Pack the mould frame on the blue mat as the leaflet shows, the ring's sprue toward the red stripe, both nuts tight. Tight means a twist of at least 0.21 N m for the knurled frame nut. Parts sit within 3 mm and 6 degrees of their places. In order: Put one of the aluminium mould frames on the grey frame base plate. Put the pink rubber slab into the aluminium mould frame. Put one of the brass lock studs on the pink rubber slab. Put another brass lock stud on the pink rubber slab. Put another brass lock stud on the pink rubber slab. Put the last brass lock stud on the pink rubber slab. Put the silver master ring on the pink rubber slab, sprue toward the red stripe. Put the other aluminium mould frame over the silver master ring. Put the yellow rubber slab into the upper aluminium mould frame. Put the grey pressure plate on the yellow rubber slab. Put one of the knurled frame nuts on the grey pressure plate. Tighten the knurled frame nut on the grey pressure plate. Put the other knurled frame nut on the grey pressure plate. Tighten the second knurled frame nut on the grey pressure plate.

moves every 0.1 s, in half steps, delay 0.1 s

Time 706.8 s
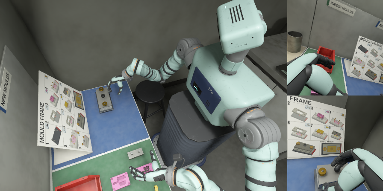C554 R468682387483587454406500535039t512514604i520565605m505565605e540695433 L507664289451544575579485560080t513510603i518411604m503411605e610670243

done
